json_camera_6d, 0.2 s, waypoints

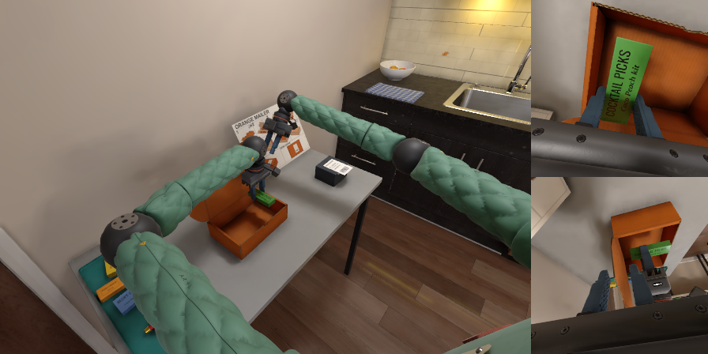R 13 -112 1113, -37 92 12, 75 38 -55, 29. L -30 66 1064, 4 79 61, -66 48 -58, 38. Base. Camera 816, -4 -79 -61
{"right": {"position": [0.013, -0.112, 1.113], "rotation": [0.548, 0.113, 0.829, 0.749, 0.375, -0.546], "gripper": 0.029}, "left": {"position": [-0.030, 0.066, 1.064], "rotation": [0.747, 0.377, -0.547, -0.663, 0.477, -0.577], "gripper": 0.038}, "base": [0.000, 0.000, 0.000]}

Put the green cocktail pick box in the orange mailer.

{"right": {"position": [0.013, -0.112, 1.113], "rotation": [0.548, 0.113, 0.829, 0.749, 0.375, -0.546], "gripper": 0.029}, "left": {"position": [-0.029, 0.090, 1.085], "rotation": [0.741, 0.381, -0.553, -0.670, 0.473, -0.572], "gripper": 0.028}, "base": [0.000, 0.000, 0.000]}
